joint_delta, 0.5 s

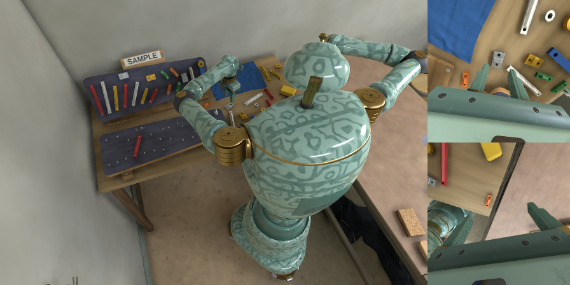R joints 97 73 -86 127 127 -111 57, 389 -311 175, 1 1 -100, 56 -83 0, 110. L joints 84 21 -84 84 111 -108 26, 527 87 82, -1 0 -100, -95 -33 1, 39. Torso joints 297. Base. Camera -364 397 1120, 53 -12 -84, -30 -95 -5

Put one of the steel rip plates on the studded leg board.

L473494499484465524480500 B500500500
